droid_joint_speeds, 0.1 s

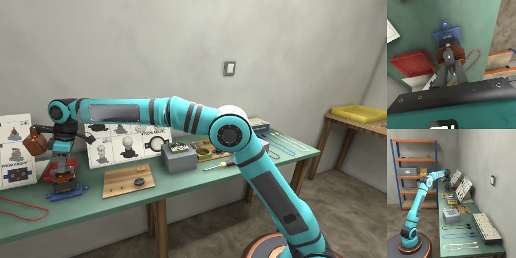R joints -37 32 61 9 74 -34, 805 601 117, 9 26 -96, -94 35 0, 19. Camera 63 644 521, 66 -65 -39, -69 -72 2

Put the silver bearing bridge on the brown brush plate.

[0.00, 0.00, 0.00, 0.00, 0.00, 0.00, 0.69]
